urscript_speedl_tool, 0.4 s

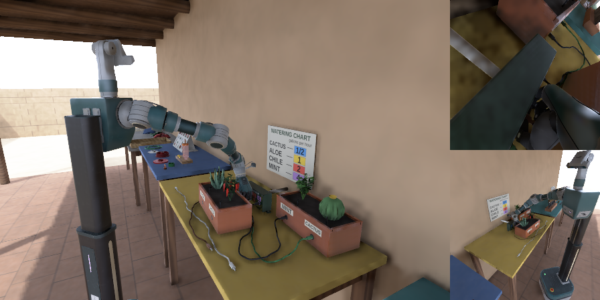R 107 599 1308, -13 97 22, 45 26 -85, 1, tips 18 34 106, 19 57 106, 6 45 62, -10 43 56, -22 42 51. Base. Camera 626, 0 23 97, 100 1 0

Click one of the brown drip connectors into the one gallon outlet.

speedl(in_tool([0.001, -0.003, -0.004, 0.00, 0.00, 0.00]), a=5)
rq_move(255)
set_thumb([0.000, 0.000, 0.000])
set_index([0.000, 0.000, 0.000])
set_middle([0.000, 0.000, 0.000])
set_ring([0.000, 0.000, 0.000])
set_little([0.000, 0.000, 0.000])
set_base([0.000, 0.000, 0.000])
